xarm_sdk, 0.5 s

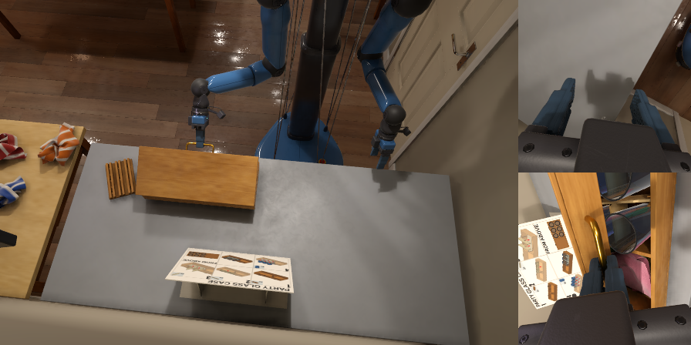R 397 -465 1006, 72 0 -69, -69 0 -72, 8. L 378 263 963, 38 0 -93, -91 -16 -37, 70. Base. Camera 1024 -166 2255, -39 -4 -92, -9 100 0
right.set_servo_cartesian([397.1, -465.2, 1006.5, -133.8, 0.0, -90.2])
right.set_gripper_position(72)
left.set_servo_cartesian([378.0, 263.2, 962.5, -158.1, -3.7, -81.5])
left.set_gripper_position(633)
base.move(0.0, 0.0, 0.0)

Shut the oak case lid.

right.set_servo_cartesian([391.2, -465.2, 997.9, -133.2, -0.1, -90.2])
right.set_gripper_position(65)
left.set_servo_cartesian([378.0, 263.3, 962.5, -158.1, -3.7, -81.5])
base.move(-0.1, -0.2, 0.0)
